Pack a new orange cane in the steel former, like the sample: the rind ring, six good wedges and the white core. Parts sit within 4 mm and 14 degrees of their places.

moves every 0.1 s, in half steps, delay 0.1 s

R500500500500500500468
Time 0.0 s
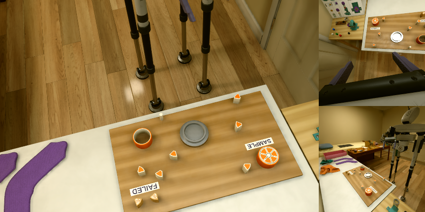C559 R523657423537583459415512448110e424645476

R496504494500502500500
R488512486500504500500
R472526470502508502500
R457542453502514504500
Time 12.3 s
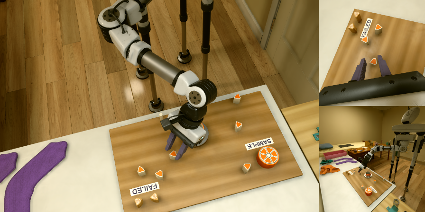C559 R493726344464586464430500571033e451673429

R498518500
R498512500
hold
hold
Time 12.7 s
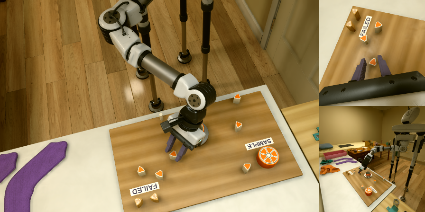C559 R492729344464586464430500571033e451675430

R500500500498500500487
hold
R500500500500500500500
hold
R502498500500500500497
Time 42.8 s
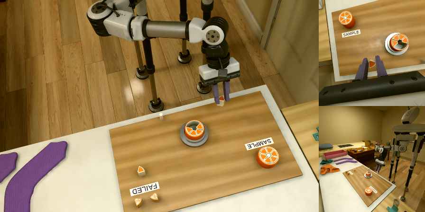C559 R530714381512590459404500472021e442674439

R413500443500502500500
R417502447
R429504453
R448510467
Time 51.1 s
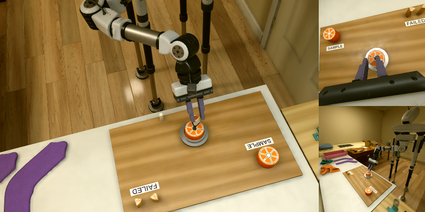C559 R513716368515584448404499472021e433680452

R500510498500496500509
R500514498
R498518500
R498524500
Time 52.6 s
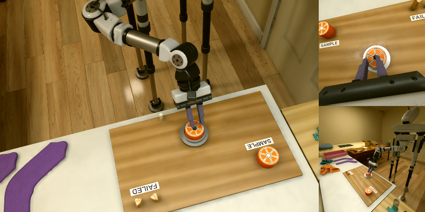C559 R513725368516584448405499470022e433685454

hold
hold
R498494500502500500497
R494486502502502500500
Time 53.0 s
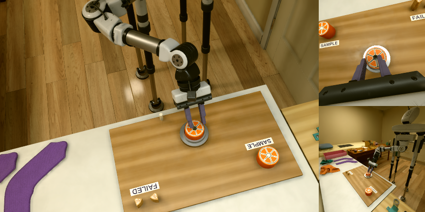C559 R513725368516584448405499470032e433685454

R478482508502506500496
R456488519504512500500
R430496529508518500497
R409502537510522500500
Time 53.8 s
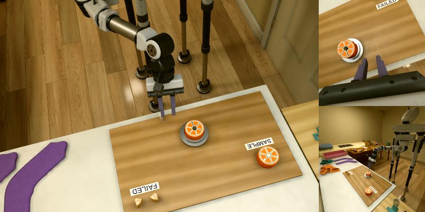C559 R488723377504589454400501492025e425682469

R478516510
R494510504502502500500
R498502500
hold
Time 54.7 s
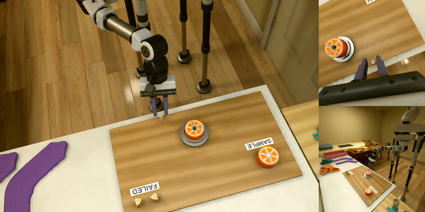C559 R483726379502590456400500496025e424683474

R500512500
hold
hold
R500498500498500500485
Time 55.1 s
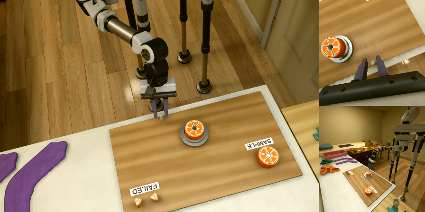C559 R483729379502590456400500496025e424684474

hold
R500500500500500500500
hold
R500498500
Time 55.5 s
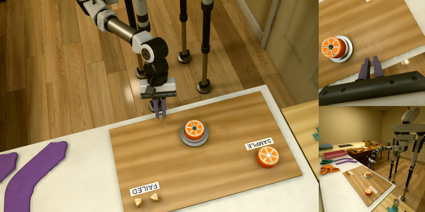C559 R483729379502589455400500496011e424684474

R500488500
R500472500
R502450498
R510434494
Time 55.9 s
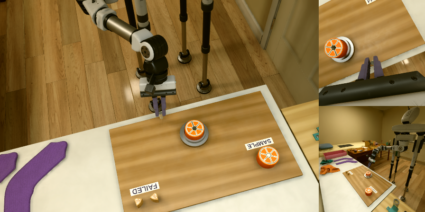C559 R483725379502589455400500496011e424683474

R528438482500498500500
R550458471
R575482457500496500500
R591494449500494500500
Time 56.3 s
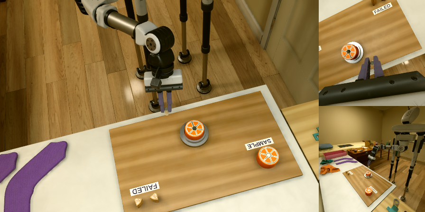C559 R490714375502589455400500495011e425676467

R593500447
R583504453500496500500
R558510467498496500500
R534512480
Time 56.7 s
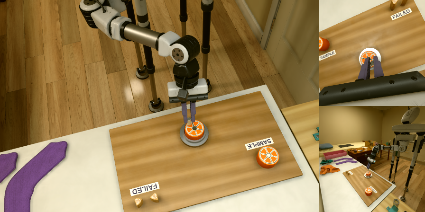C559 R508715365504590456400500491011e434674448

R514508492
R504504498
hold
hold
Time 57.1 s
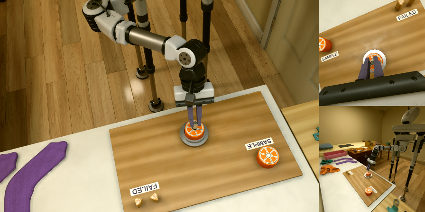C559 R511716364504589455400500491011e437675444

hold
R500504500500500500496
R500510500500500500509
R498516500
R498520500
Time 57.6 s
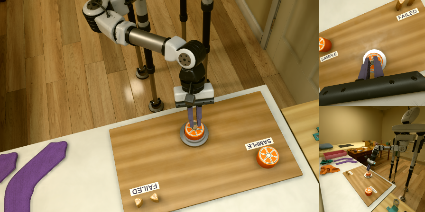C559 R511718364504589455400500491011e437675445

R500524500
R500526500
R500528500
R500524500
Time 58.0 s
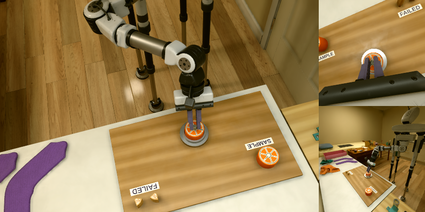C559 R510722364504589455400500491012e437678445

R500514500
hold
hold
R500500500502500500512
hold
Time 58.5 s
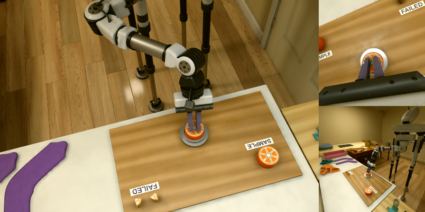C559 R510725364504589455400500491012e437680446

R500500500
hold
hold
hold
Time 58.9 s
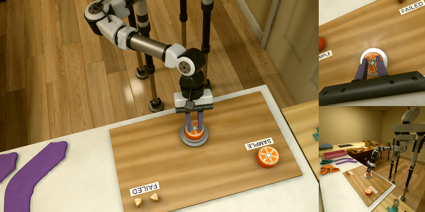C559 R510725364504590456400500491024e437679445

R500498500500500500540
R500490500500500500540
R500480502498500500540
R500460510498500500540
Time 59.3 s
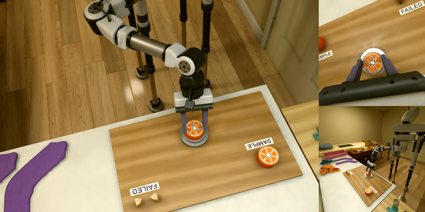C559 R510724364504590456400500491059e437679445

R498444518500500500540
R498434528500500500540
R498440532500500500540
R498454526500500500530
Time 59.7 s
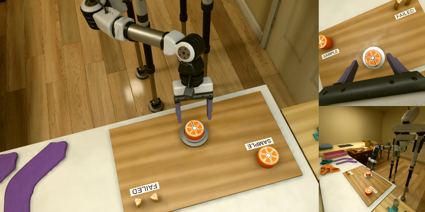C559 R510713368504589455400500490088e436674446

R500472516
R500486508
hold
hold
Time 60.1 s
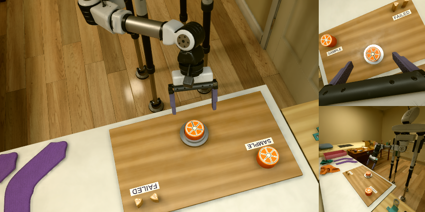C559 R510707371504589455400500491110e434671448

hold
hold
hold
hold
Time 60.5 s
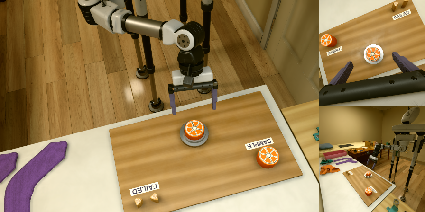C559 R510707371504589455400500491110e434671448

hold
hold
hold
hold
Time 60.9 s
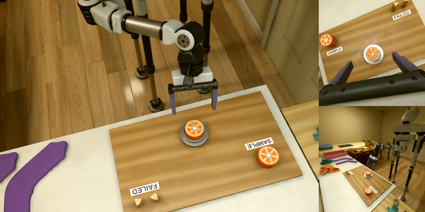C559 R510707371504589455400500491110e434671448

done
